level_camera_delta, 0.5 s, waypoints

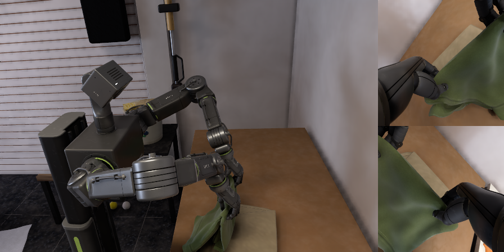R 68 701 769, -29 96 4, 95 29 -13, 5, tips 16 35 103, 18 53 106, 4 51 105, -11 48 103, -23 48 92. L 102 701 917, -28 96 9, -91 -29 28, 1, tips 15 -37 102, 16 -52 106, 3 -49 105, -11 -45 103, -23 -45 92. Base. Camera 888, -3 43 90, 100 8 0

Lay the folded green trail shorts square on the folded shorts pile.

R550533489501500508495t501524487i499483494m500493497r501498499l500500500 L550533489502500508499t501479489i500519493m501509496r500501499l500501500 B500500500
